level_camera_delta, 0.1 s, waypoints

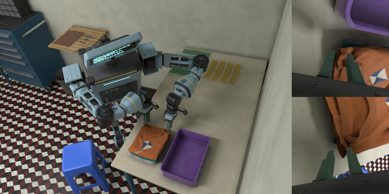R -162 1266 1033, -8 94 -34, -39 -35 -85, 26. L -18 1266 967, -21 94 -28, -38 -34 -86, 25. Base. Camera 2118, -10 70 70, 99 13 0

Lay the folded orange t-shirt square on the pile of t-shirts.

R508497516514500494500 L508498516514500494500 B500500500
